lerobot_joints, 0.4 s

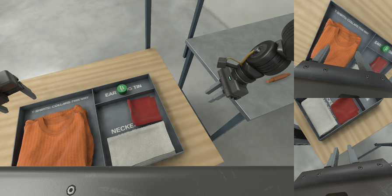R joints 110 55 -122 127 -47 8 -109, 420 -243 225, 0 42 -91, 100 -1 0, 28. L joints 132 68 -129 141 -82 1 15, 363 430 274, 14 9 -99, 59 -80 1, 78. Torso joints 809. Base. Head 0 58. Camera 119 0 690, 53 0 -85, 0 -100 0
{"right_j1.pos": 109.6, "right_j2.pos": 55.0, "right_j3.pos": -121.5, "right_j4.pos": 127.0, "right_j5.pos": -47.5, "right_j6.pos": 8.4, "right_j7.pos": -109.0, "right_grip.pos": 25, "left_j1.pos": 132.5, "left_j2.pos": 68.0, "left_j3.pos": -128.5, "left_j4.pos": 141.1, "left_j5.pos": -81.7, "left_j6.pos": 1.1, "left_j7.pos": 15.1, "left_grip.pos": 71, "t1.pos": 809.1, "forward.pos": 0.0, "left.pos": 0.0, "turn_left.pos": 0.0, "pan.pos": -0.1, "tilt.pos": 58.0}

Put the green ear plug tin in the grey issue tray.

{"right_j1.pos": 109.6, "right_j2.pos": 54.9, "right_j3.pos": -121.5, "right_j4.pos": 127.0, "right_j5.pos": -47.6, "right_j6.pos": 8.4, "right_j7.pos": -108.9, "right_grip.pos": 25, "left_j1.pos": 142.9, "left_j2.pos": 71.7, "left_j3.pos": -136.8, "left_j4.pos": 141.8, "left_j5.pos": -83.6, "left_j6.pos": 3.0, "left_j7.pos": 12.2, "left_grip.pos": 71, "t1.pos": 808.4, "forward.pos": 0.0, "left.pos": 0.0, "turn_left.pos": 0.0, "pan.pos": -0.1, "tilt.pos": 58.0}
